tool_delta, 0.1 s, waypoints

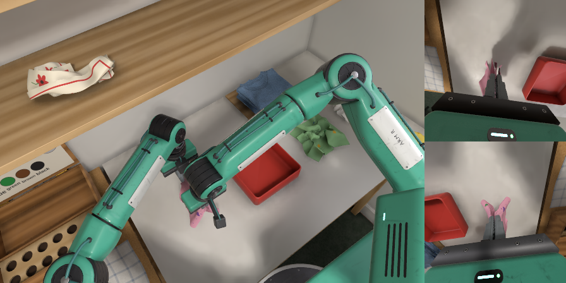R -76 778 339, -10 99 14, -83 0 -56, 2. L -140 778 428, 4 100 -8, 83 1 56, 3. Base. Camera 938, -5 81 58, 100 7 0

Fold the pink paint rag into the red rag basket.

R500487489500500500498 L497511490500500499498 B500500500
